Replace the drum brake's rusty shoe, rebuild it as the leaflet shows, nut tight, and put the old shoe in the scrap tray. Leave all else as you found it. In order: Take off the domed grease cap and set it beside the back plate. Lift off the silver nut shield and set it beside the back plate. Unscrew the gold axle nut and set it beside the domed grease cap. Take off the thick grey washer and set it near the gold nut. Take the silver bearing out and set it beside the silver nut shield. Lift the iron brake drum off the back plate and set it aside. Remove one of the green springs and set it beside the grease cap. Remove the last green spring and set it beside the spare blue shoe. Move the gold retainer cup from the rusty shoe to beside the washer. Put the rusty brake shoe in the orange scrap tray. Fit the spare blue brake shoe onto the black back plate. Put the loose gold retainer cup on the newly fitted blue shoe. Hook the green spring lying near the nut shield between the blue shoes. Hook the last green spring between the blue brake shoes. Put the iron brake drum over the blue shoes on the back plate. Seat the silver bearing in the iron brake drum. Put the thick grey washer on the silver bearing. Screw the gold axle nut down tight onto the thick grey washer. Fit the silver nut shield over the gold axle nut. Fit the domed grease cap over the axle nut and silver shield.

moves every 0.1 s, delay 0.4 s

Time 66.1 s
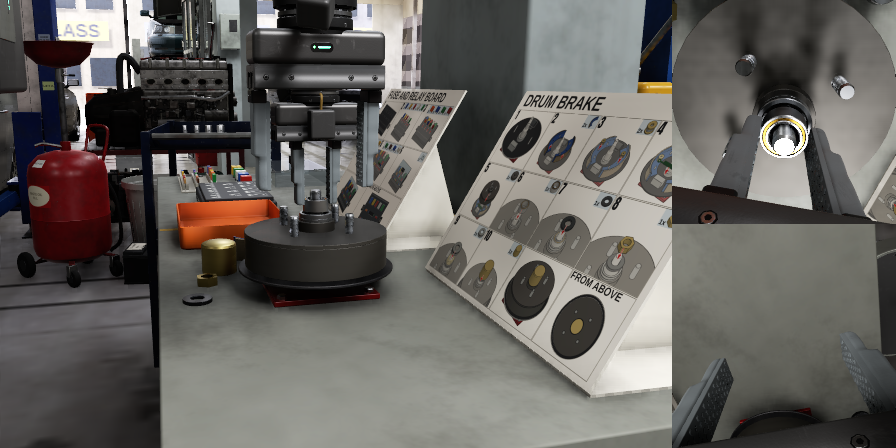C512 R493525393500600500403500474080e486427340 L491540467500600500597500526033e462443514

L536511542e500507509
L536521543
L534530540
L530539535
L523548527
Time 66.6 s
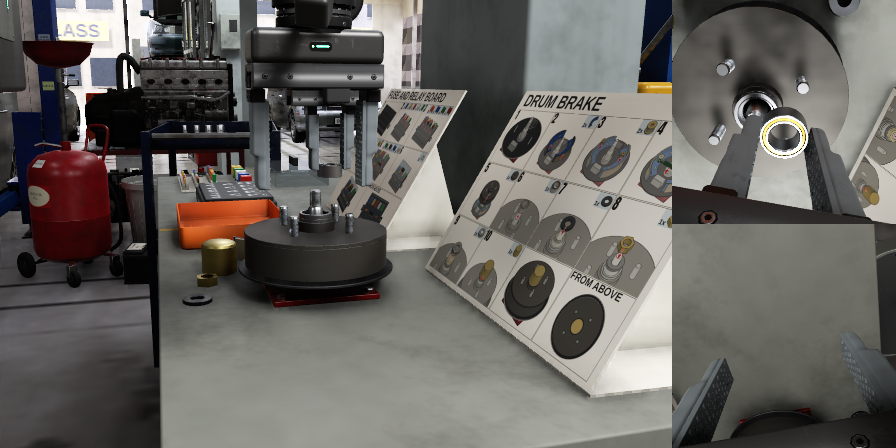C512 R493525393500600500403500474080e486426340 L498531474500600500597500526033e460437517

L517554519
L510555511
L505550505e501546490
L501538501e498537493
L499525499e500526494
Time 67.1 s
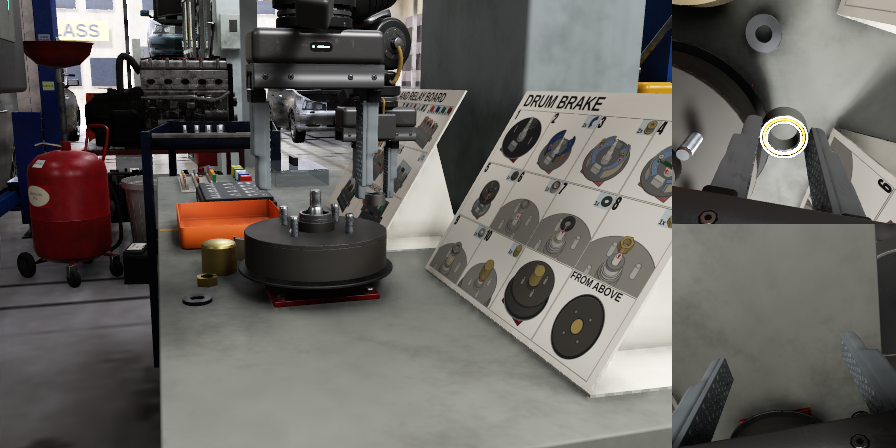C512 R493525393500600500403500474080e486426340 L513547492499600500597501526033e462450517

L499513499
L500507499
hold
L500501500500500500514
hold
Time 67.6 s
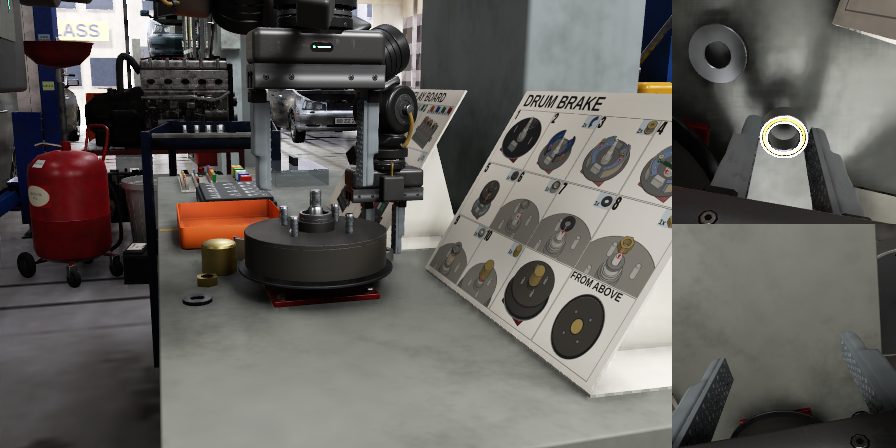C512 R493525393500600500403500474080e486426340 L516568495500600500597500526033e463469513

hold
hold
hold
hold
hold
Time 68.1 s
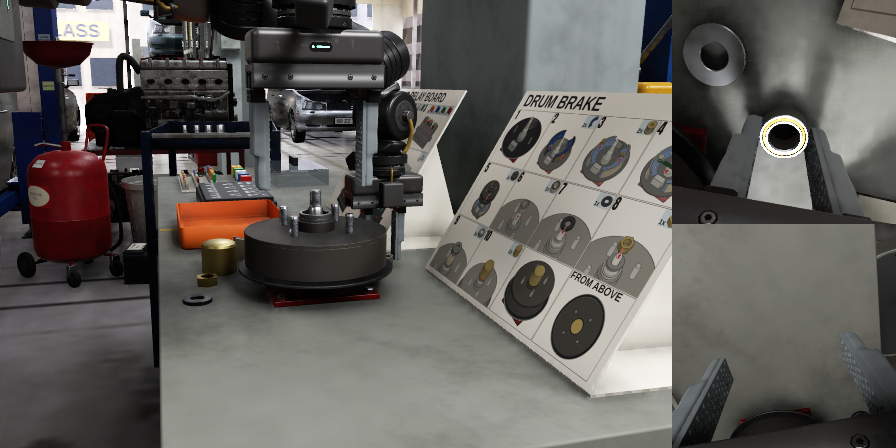C512 R493525393500600500403500474080e486426340 L516569495500600500597500526036e463471512

L500497500
L500491500
R500497501 L499476499
R500495504500499500500 L497460498500499499500
R502496518502494500500 L491448495498495499500
R504499534504489501500 L484445491496491499485
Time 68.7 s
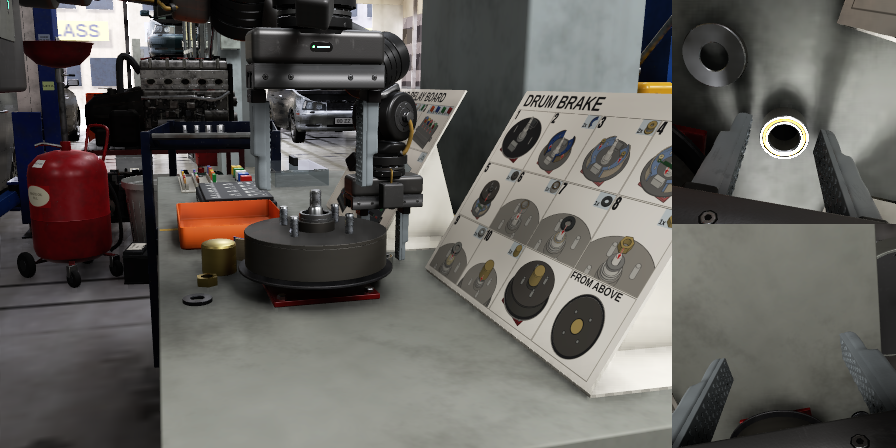C512 R493525393500600500403500474080e486426340 L516569495500600500597500526047e463471512

R506503550506484502500 L476450486494486499500
R508505558507481503460 L471459483493482498500
R508507561507480504460e515508543 L468469481493480497500e486484535
R508507561507480504460e513509545 L468477480493480497500
R507508560507480504460e511510547 L468483479493480496500
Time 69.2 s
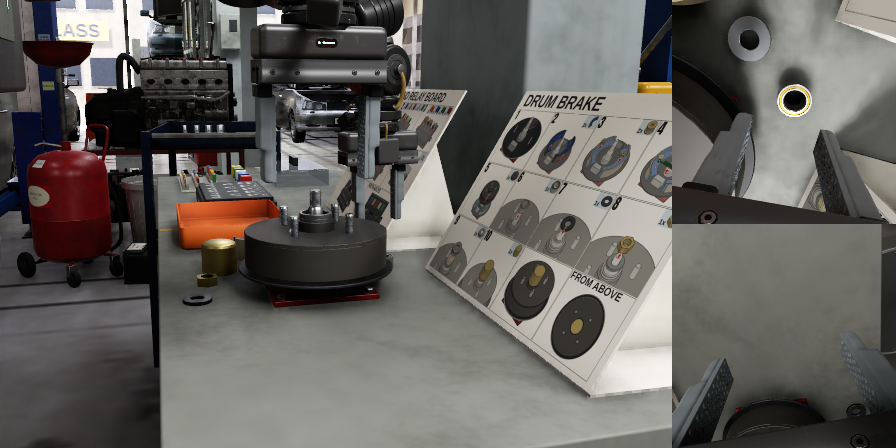C512 R494524399499600503406500467080e487426344 L513550493502600498595499532047e462457522

R507509560507480505500e509513548 L467488479493480496500
R507509560507480506500e506514552 L467492480493480495500
R507510560506480506500 L468495481494480495500
R506510555505481505500 L470497482494481495500
R505510548505484504500 L472500482495482495500
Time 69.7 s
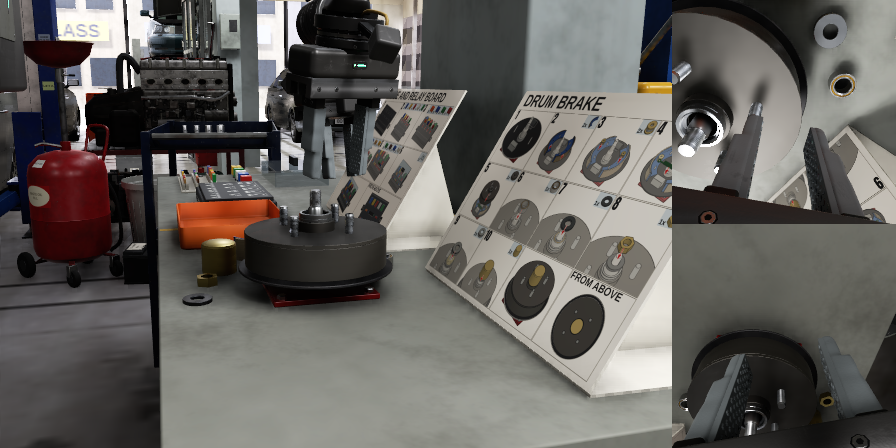C512 R498527428490599512421499438043e494430365 L498535484510599489580499560032e456449538

R504510533504489503500 L479504487497487496500
R502510518502494502500 L487508491498492498500
R502508506 L494508496
R501505502 L498505498500499500500
R500502500 L500502500
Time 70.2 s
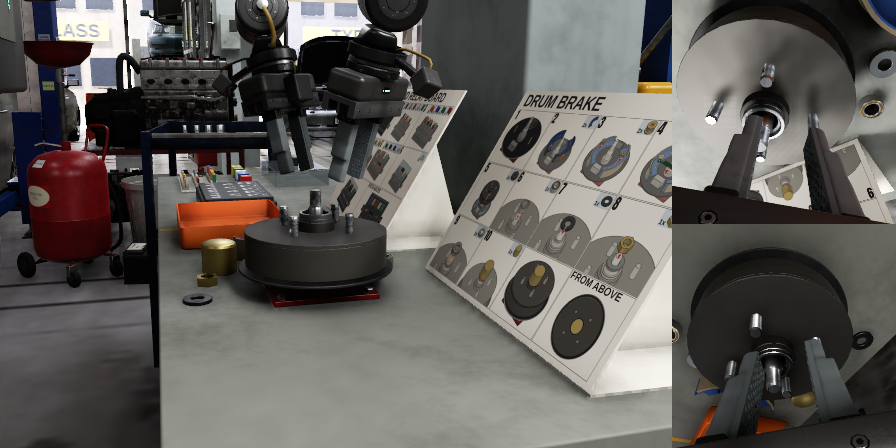C512 R501532456476596515445499416032e496438391 L483532475524596485556499583032e454451543

hold
hold
hold
hold
R500504500 L500504500
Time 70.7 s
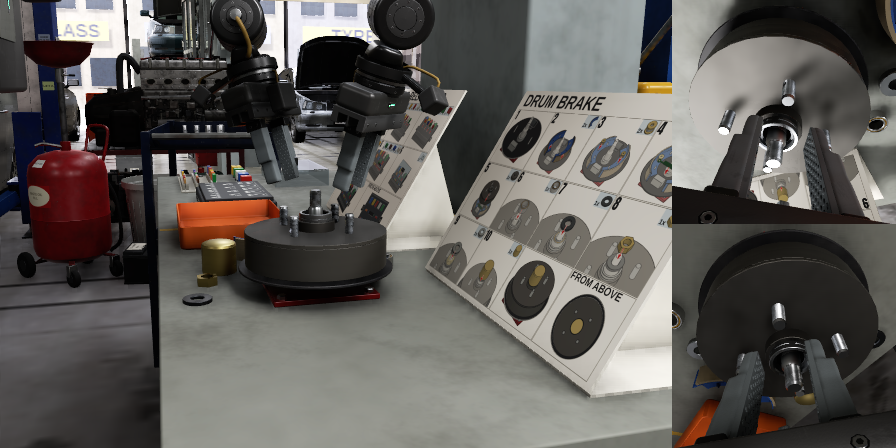C512 R502535460473595515450500413032e495441397 L480535473527595485550499587032e455454541

R500509500 L500509500
R501521501 L500521500
R501531501500499500500e502512504 L500531500499500500500e500523501
R501533501e502521506 L500532500
R500525501e502519504 L501525501
R500514501e502514501 L500514500
